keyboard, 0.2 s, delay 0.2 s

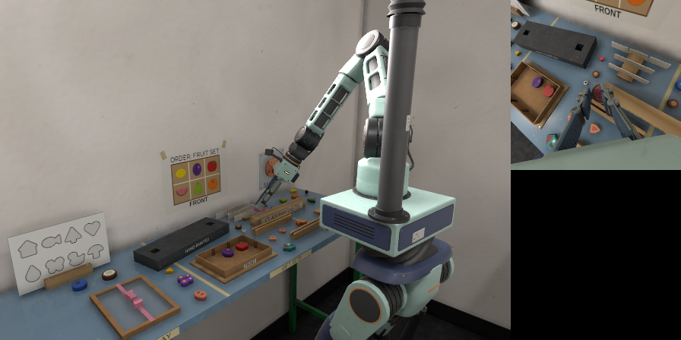R 14 434 1194, -57 82 0, -1 -1 100, 22. Base. Camera 1333, 0 25 97, 100 1 0

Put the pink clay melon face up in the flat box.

> a25 f3 s54 q8 x2
